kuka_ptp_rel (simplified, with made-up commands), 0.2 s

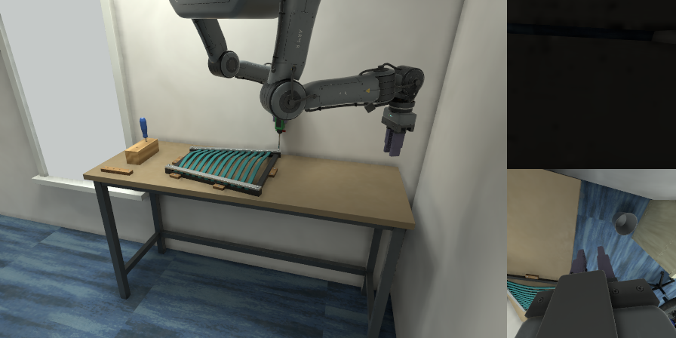R joints -14 -7 27 115 4 -99 6, 300 -392 286, 0 0 -100, -61 -79 0, 23. L joints 19 -1 -1 63 11 -80 11, 536 251 198, 3 2 -100, 36 -93 -1, 47. Torso joints 758. Base. Camera -630 -729 641, 64 64 -42, 71 -71 0

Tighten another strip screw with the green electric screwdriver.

L: GRIP(36.7)
